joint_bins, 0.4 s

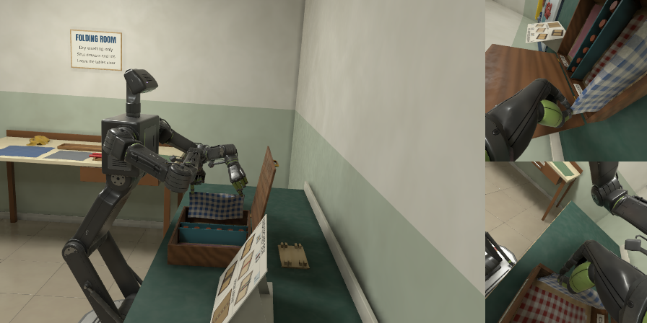R joints 72 24 -85 121 76 -59 -3, 294 63 173, 0 0 -100, -13 99 0, 0, tips 15 29 124, 18 43 123, 6 45 63, -10 43 56, -22 42 51. L joints 51 37 -53 106 61 -63 -37, 521 87 173, 44 6 -89, -13 99 0, 0, tips 16 -41 123, 16 -56 124, 6 -45 62, -10 -43 56, -22 -42 51. Torso joints 476. Base. Camera 716 -1806 777, -10 97 -23, 99 12 6

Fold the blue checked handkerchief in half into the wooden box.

124 124 125 124 122 131 128 0 128 128 128 128 128 128 128 128 128 128 128 128 128 128 128 123 131 128 127 128 133 124 0 128 128 128 128 128 128 128 128 128 128 128 128 128 128 128 128 128 128 128
